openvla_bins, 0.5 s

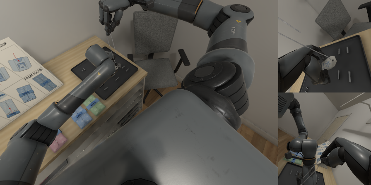R -134 -261 422, -43 64 64, -71 20 -67, 0, tips 15 41 123, 24 48 124, 6 45 63, -14 43 56. L -180 -165 628, -17 40 90, -8 91 -42, 19, tips 17 -22 108, 26 -69 109, 6 -45 63, -14 -43 56. Base. Camera 1419, 0 -45 -89

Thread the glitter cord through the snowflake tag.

128 128 128 128 128 128 0 128 128 128 128 128 128 128 128 128 128 128 128 128 128 128 128 128 128 9 128 128 128 128 128 128 128 128 128 128 128 128 128 128 128
